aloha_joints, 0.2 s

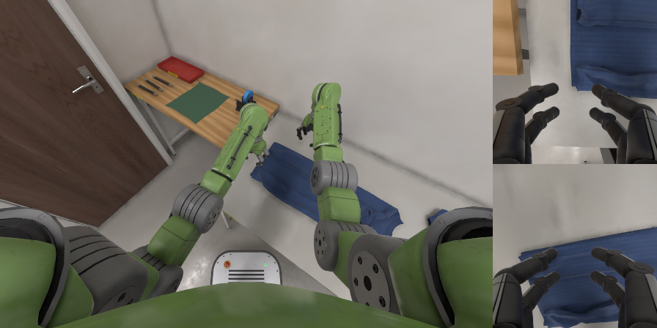R joints 8 23 49 32 134 123 -96, 637 -294 149, 7 -7 -99, -71 -70 0, 43, tips 18 -30 146, 18 30 147, -18 29 147, -18 -29 147. L joints -27 1 74 30 43 -123 125, 530 -36 149, 8 -5 -100, -57 -82 0, 42, tips 19 29 146, 18 -29 147, -18 -29 147, -18 29 147. Torso joints 750. Base. Head 0 58. Camera 104 -1 782, 53 0 -85, 0 -100 0
[-0.475, 0.021, 1.284, 0.522, 0.751, -2.140, 2.178, 0.34, 0.019, 0.029, 0.146, 0.018, -0.029, 0.147, -0.018, -0.029, 0.147, -0.018, 0.029, 0.147, 0.144, 0.397, 0.853, 0.563, 2.336, 2.145, -1.678, 0.34, 0.018, -0.030, 0.146, 0.018, 0.030, 0.147, -0.018, 0.029, 0.147, -0.018, -0.029, 0.147, 0.750, 0.000, 0.000, 0.000, 0.000, 1.013]

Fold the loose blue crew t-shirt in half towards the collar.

[-0.511, 0.055, 1.262, 0.502, 0.745, -2.131, 2.173, 0.34, 0.019, 0.029, 0.146, 0.018, -0.029, 0.146, -0.018, -0.030, 0.147, -0.018, 0.029, 0.147, 0.144, 0.398, 0.852, 0.563, 2.336, 2.144, -1.678, 0.34, 0.018, -0.029, 0.146, 0.018, 0.030, 0.147, -0.018, 0.029, 0.147, -0.018, -0.029, 0.147, 0.750, 0.002, 0.001, 0.031, -0.002, 1.013]
